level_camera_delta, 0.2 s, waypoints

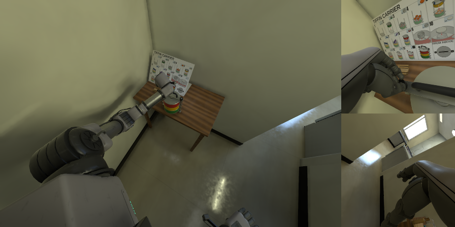R 318 728 -172, 44 88 -19, 78 -27 56, 96, tips 15 -12 123, 26 105 124, 5 106 125, -16 106 122, -40 102 103. L -56 675 609, 0 100 0, 19 0 -98, 6, tips 15 -35 125, 21 -58 125, 5 -54 124, -11 -40 66, -27 -37 60. Base. Head 55 60. Camera 883, 0 87 50, 100 0 0

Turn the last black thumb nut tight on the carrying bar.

R499500500500500500500t500500500 L497504497499563500501t500499500i500500500m500495503r500500499l500500500 B500500500
